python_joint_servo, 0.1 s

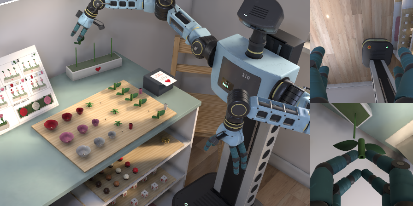R joints 10 110 -25 58 -69 59 97, 384 -785 1048, 36 -34 -87, 71 71 1, 8, tips 19 -11 131, 19 13 131, -19 7 131, -19 -7 130. L joints 125 54 -105 103 -68 98 -42, 447 233 1087, 0 0 -100, 0 -100 0, 112, tips 19 66 131, 19 -66 131, -19 -66 131, -19 66 131. Torso joints 667. Base. Camera 1291 760 2012, -55 -57 -61, -76 64 8
right.servo_j([0.168, 1.911, -0.438, 1.005, -1.200, 1.026, 1.701])
right.gripper.move(0.008)
right.move_thumb(0.019, -0.011, 0.131)
right.move_index(0.019, 0.013, 0.131)
right.move_middle(-0.019, 0.007, 0.131)
right.move_ring(-0.019, -0.007, 0.130)
left.servo_j([2.174, 0.934, -1.836, 1.797, -1.178, 1.714, -0.727])
left.gripper.move(0.112)
left.move_thumb(0.019, 0.066, 0.131)
left.move_index(0.019, -0.066, 0.131)
left.move_middle(-0.019, -0.066, 0.131)
left.move_ring(-0.019, 0.066, 0.131)
torso.move(0.667)
base.move(0.000, 0.000, 0.000)

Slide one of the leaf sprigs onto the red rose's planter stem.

right.servo_j([-0.124, 1.881, -0.196, 0.852, -1.225, 1.023, 1.781])
right.gripper.move(0.000)
right.move_thumb(0.019, -0.009, 0.130)
right.move_index(0.019, 0.010, 0.130)
right.move_middle(-0.019, 0.005, 0.130)
right.move_ring(-0.019, -0.006, 0.130)
